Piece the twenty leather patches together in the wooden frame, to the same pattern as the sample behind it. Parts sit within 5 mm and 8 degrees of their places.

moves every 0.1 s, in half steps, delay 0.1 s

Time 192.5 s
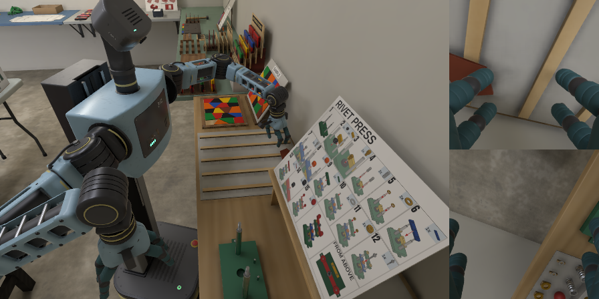C539 R458630312499600500586501550112t519434631i519566631m481566631r481434631e390609302 L563675480515598508456499590054t519535631i519465631m481465631r481535631e498610526

L545512457504496491500
L522510481
hold
L502502501
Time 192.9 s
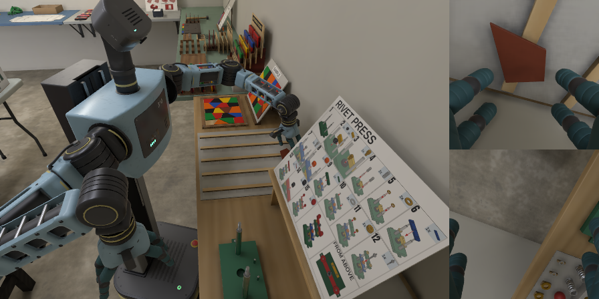C539 R458630311499600500586500550112t519434631i519566631m481566631r481434631e390609302 L573677471520597511453500588054t519535631i519465631m481465631r481535631e505612516

hold
hold
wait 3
L497498503
hold
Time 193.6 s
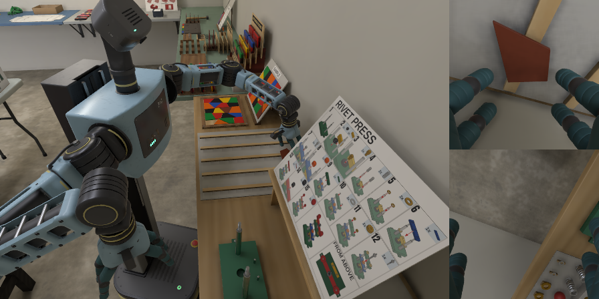C539 R458630312499600500586500550112t519434631i519566631m481566631r481434631e390609302 L573677471521597511453500588054t519535631i519465631m481465631r481535631e506612516

hold
hold
L500506504i500501500m500501500
L500512504t500496499i500506499m500506499r500494499
L500518504t500496500i500503500m500503500r500497500
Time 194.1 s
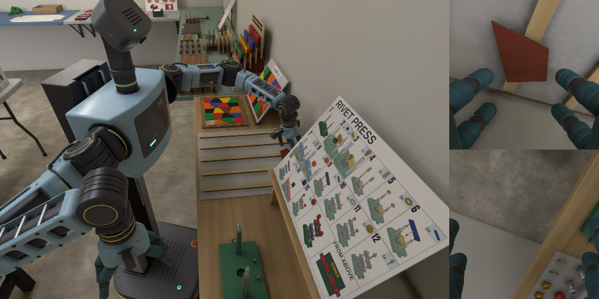C539 R458630312499600500586500550112t519434631i519566631m481566631r481434631e390609302 L573677471521597511453500588054t519535631i519465631m481465631r481535631e506612516

L499518502t500496500i500505500m500505500r500495500
Lt500496500i500504500m500504500r500496500
L496506498t500488500i500512500m500512500r500488500
Lt500488500i500512500m500512500r500488500
